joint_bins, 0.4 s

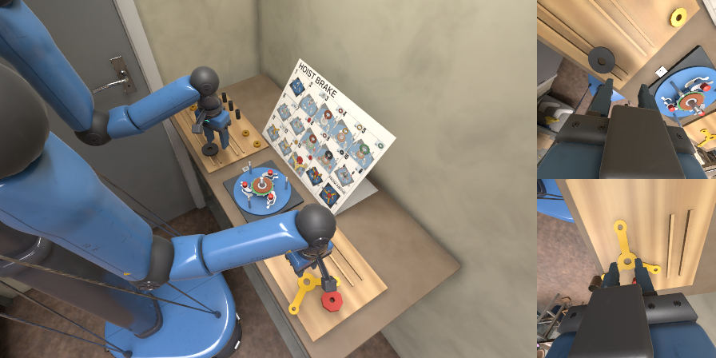R joints 22 0 105 0 -105 -111, 411 -345 80, 0 0 -100, 100 -1 0, 30. L joints -14 -3 113 0 -111 45, 401 132 107, 0 0 -100, 50 -86 0, 47. Torso joints 803. Base. Camera 210 -524 790, 30 52 -80, 86 -51 -1

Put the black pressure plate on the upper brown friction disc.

128 128 128 128 128 128 81 151 116 130 128 138 105 192 128 128 128 128
